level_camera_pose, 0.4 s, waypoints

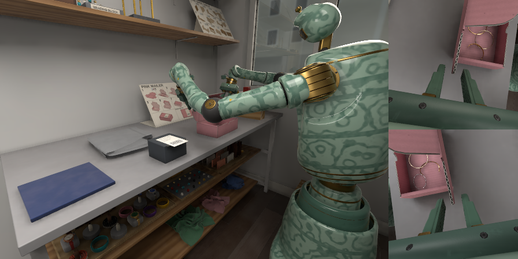R 190 188 1202, -39 87 -30, -75 -11 65, 30. L -14 182 967, 27 86 44, 74 11 -66, 30. Base. Camera 338, -1 30 95, 100 2 0
R547547550461587470425489565030 L497545492527586544574511434030 B500500500

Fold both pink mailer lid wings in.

R546550549461587470425489565030 L498549494
